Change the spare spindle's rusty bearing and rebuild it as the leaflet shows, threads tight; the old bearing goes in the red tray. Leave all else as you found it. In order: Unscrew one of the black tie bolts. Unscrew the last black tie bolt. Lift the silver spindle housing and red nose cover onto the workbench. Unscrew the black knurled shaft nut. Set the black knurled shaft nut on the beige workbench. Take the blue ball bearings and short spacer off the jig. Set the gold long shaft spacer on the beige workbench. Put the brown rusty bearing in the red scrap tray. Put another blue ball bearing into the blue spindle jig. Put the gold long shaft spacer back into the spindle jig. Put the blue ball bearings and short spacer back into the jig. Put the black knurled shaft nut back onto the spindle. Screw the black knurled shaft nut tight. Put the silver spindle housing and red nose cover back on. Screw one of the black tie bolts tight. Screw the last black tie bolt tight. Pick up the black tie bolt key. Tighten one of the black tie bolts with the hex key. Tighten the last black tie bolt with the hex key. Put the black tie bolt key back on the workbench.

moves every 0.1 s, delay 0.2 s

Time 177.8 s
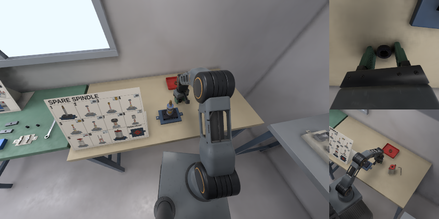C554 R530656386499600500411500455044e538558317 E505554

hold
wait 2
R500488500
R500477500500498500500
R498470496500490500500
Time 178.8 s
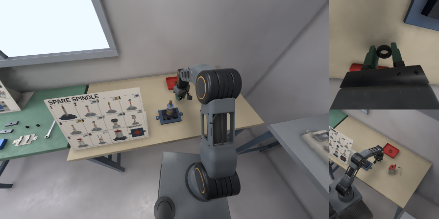C554 R529645384499600500418500442034e539552311 E505554

R487475479500448499500
R487475478500446499500
R487476478500447500500
R487476478499447500500
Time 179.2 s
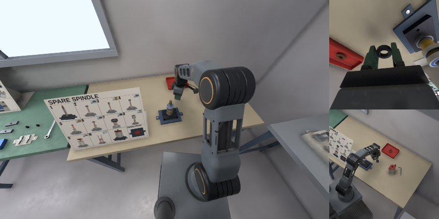C554 R524633376500600501476501403034e538545301 E505554

R487475478499447500500
R487476478500447500500
R487476479500448500500
R489479481499453500500
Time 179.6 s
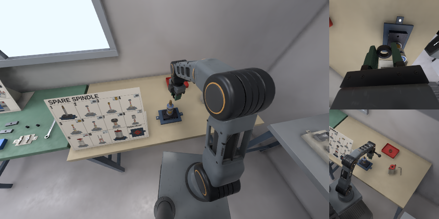C554 R518623366500600500551500414034e537540291 E505554

R490481484499459500500
R492485487500466500500
R493488488500471500500
R494492489500473500500
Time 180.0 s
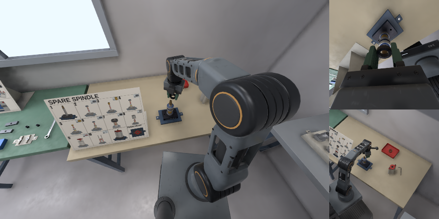C554 R513614358500600500595500468034e538536282 E505554

R494496490500475500500
R496505493499484500500
R498513497499493500500
R500511500
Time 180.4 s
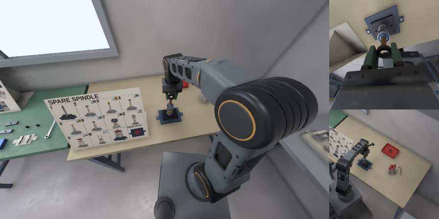C554 R510610353500600501600500509034e539535277 E505554

hold
hold
hold
R500506500
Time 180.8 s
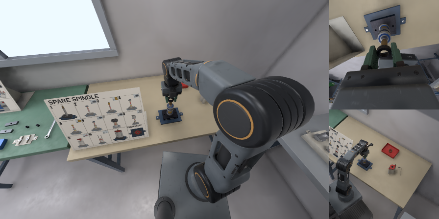C554 R510614353500600500599500515034e538535278 E505554

R500512500
R500517500
R500517500
R500517500
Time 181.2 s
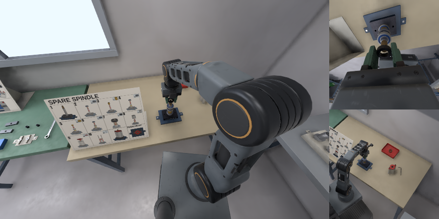C554 R510617353500600500599500515034e538536279 E505554

R500515500
R500509500
hold
hold
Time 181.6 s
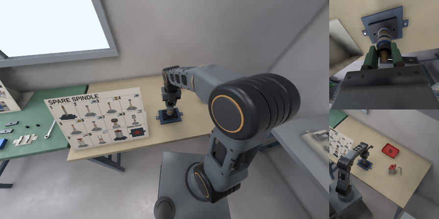C554 R510623353500600500599500515034e537537282 E505554

hold
R500501500
R500503500
R500505500
R500505500
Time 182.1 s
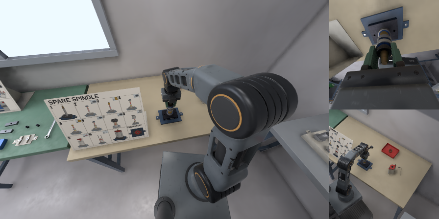C554 R510625353500600500599500515034e537537282 E505554

R500500500
hold
hold
hold
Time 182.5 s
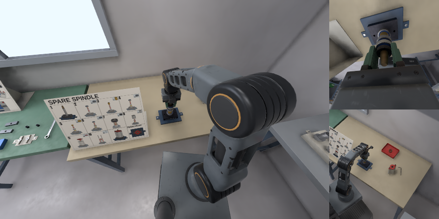C554 R510625353500600500599500515034e537537283 E505554

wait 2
R499500500500523500500
R499500500500546500500
R499500500501556500500
R499500500501556500500
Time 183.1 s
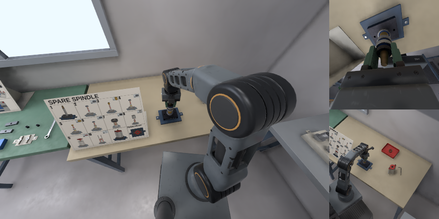C554 R510626353500600500600500492034e537537283 E505554

R499500500500557500500
R499500500500557501500
R498500500501557501500
R498501500500557500500
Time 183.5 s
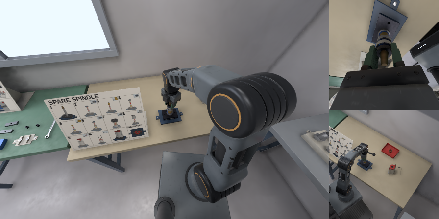C554 R510626353500600500562500421034e537537283 E505554

R498501500500556500500
R498501501501557500500
R498501501501557500500
R498501501501556501500
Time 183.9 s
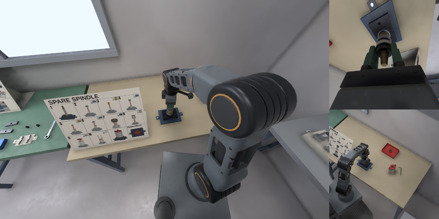C554 R510626353500600500482500402034e537537283 E505554

R498501501501556501500
R498501501501557500500
R498501502500557500500
R499501502500557500500
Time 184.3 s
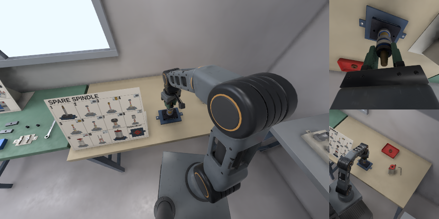C554 R510626352500600500415500447034e537537282 E505554

R499501502501556500500
R499501502501557500500
R499501502501556500500
R499501502501557500500
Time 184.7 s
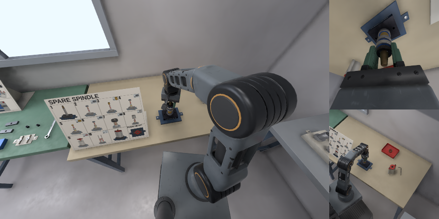C554 R510626353500600500404500527034e537537283 E505554

R499501502500557500500
R499501501500556500500
R500501501501557500500
R500501501500557500500
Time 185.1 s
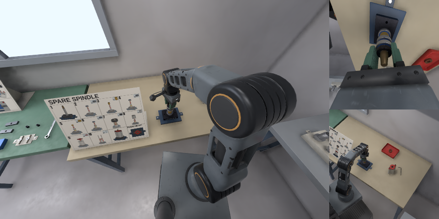C554 R510626353500600500455500589034e537537283 E505554

R500501501500557500500
R500501501501557500510
R500501501500556500508
R500501500500548500500
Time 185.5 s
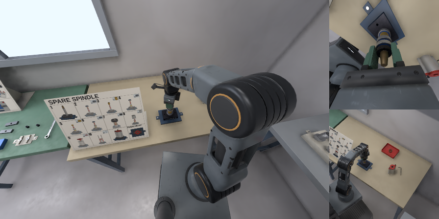C554 R510626353500600500537500593034e537537283 E505554

R500501500500510500500
R500500500500468500500
R500499500500448500500
R500500500500443500500
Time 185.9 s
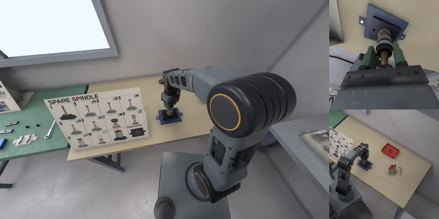C554 R510626353500600500569500573042e537537283 E505554

R500500500500443500500
R500500500500443500500
R500499500500444500500
R500500500500444500500
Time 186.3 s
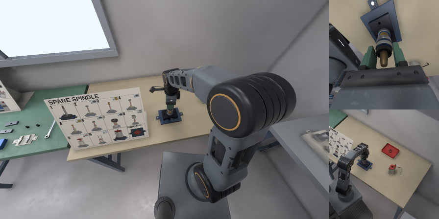C554 R510626353500600500503500600042e537537283 E505554

R500500500500444500500
R500500500500444500500
R500500500500444500500
R500500500500443500500
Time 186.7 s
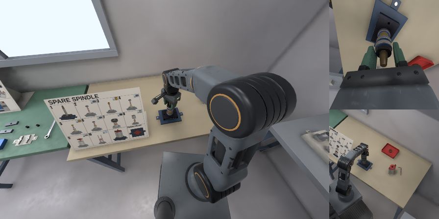C554 R510626353500600500421500561042e537537282 E505554

R500500500500444500500
R500500500500444500500
R500500500500444500500
R500500500500443500500
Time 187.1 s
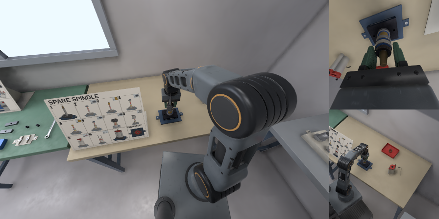C554 R510626353500600501402500483042e537537282 E505554

R501499500500444499500
R501499500500444499500
R500500501500444500500
R500500501500443500500
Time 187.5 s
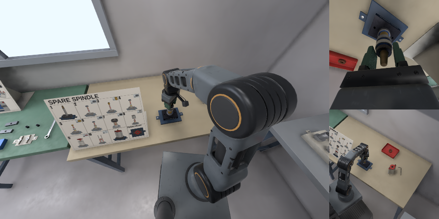C554 R510626353500600500447501415042e537537282 E505554

R500500500500443500500
R500500499500444500500
R500500500500444500500
R500500500500443500500
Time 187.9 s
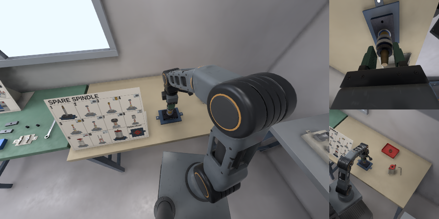C554 R510626353500600500527500404042e537537282 E505554

R500500500500444500500
R500500500500444500483
R500499500500444500500
R500500500500448500500
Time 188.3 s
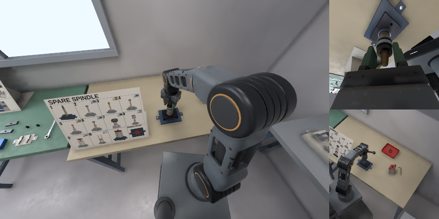C554 R510626353500600500590500456042e537537282 E505554

R500500500500467500500
R499500501
R499500501500498500500
hold
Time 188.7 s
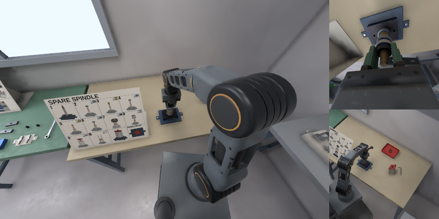C554 R510626353500600500599500515034e537537283 E505554

hold
hold
R499500501501524500500
R499500501501547500500
R499500501500556500500
